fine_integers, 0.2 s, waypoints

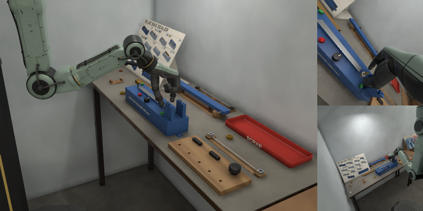R 495 -176 111, 5 -24 -97, 100 9 3, 19, tips 20 28 149, 21 80 150, 8 52 84, -13 49 78. Base. Camera -225 -1154 671, 51 74 -43, 83 -56 2
49514,-17646,11146,19802,21657,-2099,1886,1979,2833,14883,2063,8028,15005,820,5231,8362,-1321,4911,7826,0,0,0

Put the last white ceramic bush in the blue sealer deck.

49816,-15430,14146,19828,21677,-2101,2131,1979,2933,14883,2050,8222,14993,738,5307,8779,-1323,4807,7923,-6,1,0
